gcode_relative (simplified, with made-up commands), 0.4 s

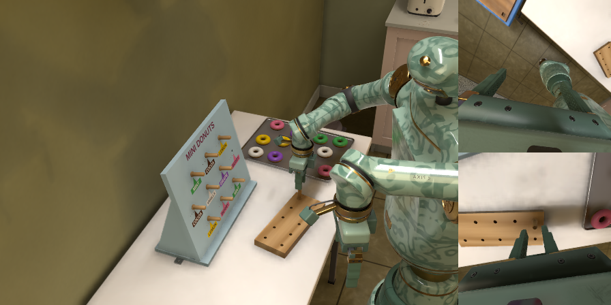R 364 -257 93, 0 0 -100, -40 -92 0, 29. L 359 386 434, 0 0 -100, 0 -100 0, 110. Base. Camera 567 1164 1279, 1 -80 -60, -100 1 -4

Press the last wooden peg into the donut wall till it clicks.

T1 G91 G1 X0.4 Y-0.1 Z-13.1
